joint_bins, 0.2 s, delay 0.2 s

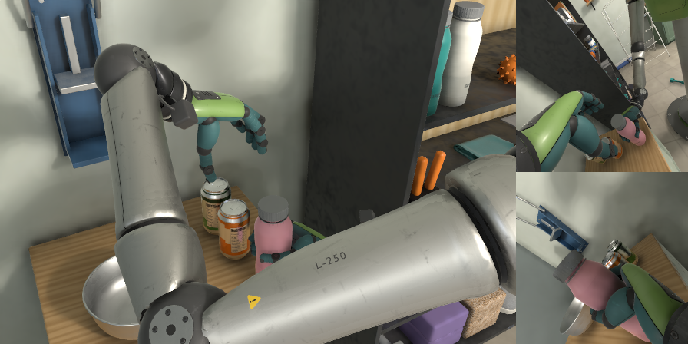R joints 23 -2 -66 63 72 21 41, 502 241 106, 19 98 -1, 98 -19 0, 34, tips 16 20 123, 21 71 124, 4 65 124, -12 68 121, -27 81 109. L joints 40 57 -20 95 111 -93 -59, 477 303 336, 0 -22 -98, -5 97 -22, 76, tips 15 -1 125, 21 -92 126, 4 -93 125, -12 -93 121, -27 -93 108. Camera -83 622 740, 70 -45 -55, -54 -84 0

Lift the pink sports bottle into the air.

120 127 143 141 136 114 106 50 128 128 128 128 128 128 128 128 128 128 128 128 128 128 128 139 121 120 125 124 118 126 192 129 129 128 128 128 129 128 128 128 128 129 128 128 128 128
